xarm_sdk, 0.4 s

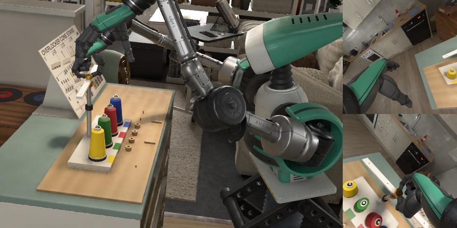R 636 -228 1106, 0 1 -100, 100 10 0, 6, tips 13 32 107, 22 61 108, 7 44 71, -10 42 64, -22 40 58. L 584 120 1296, 0 -1 -100, -100 0 0, 96, tips 15 12 123, 21 -106 124, 4 -106 125, -13 -107 122, -28 -104 102. Base. Camera 602 1126 1627, -17 -89 -43, -99 15 8
right.set_servo_cartesian([636.1, -228.3, 1106.1, -179.8, -0.4, 95.6])
right.set_gripper_position(50)
right.move_thumb(13.1, 32.1, 107.5)
right.move_index(21.7, 61.3, 107.6)
right.move_middle(6.6, 44.1, 71.3)
right.move_ring(-9.6, 41.6, 63.5)
right.move_little(-21.7, 40.3, 57.6)
left.set_servo_cartesian([584.0, 120.1, 1296.2, -179.8, -0.3, -89.9])
left.set_gripper_position(850)
left.move_thumb(15.1, 12.0, 123.1)
left.move_index(21.1, -105.7, 124.2)
left.move_middle(4.0, -106.2, 125.3)
left.move_ring(-12.5, -106.9, 121.5)
left.move_little(-28.1, -104.4, 102.2)
base.move(0.0, 0.0, 0.0)

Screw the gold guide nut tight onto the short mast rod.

right.set_servo_cartesian([636.0, -227.0, 1105.9, -179.8, -0.4, 95.7])
right.set_gripper_position(35)
right.move_thumb(18.5, 29.3, 106.4)
right.move_index(17.9, 63.5, 106.4)
right.move_middle(6.6, 44.1, 70.5)
right.move_ring(-9.6, 41.6, 63.6)
right.move_little(-21.6, 40.3, 57.7)
left.set_servo_cartesian([584.0, 120.5, 1296.2, -179.8, -0.3, -89.9])
base.move(0.0, 0.1, 0.0)
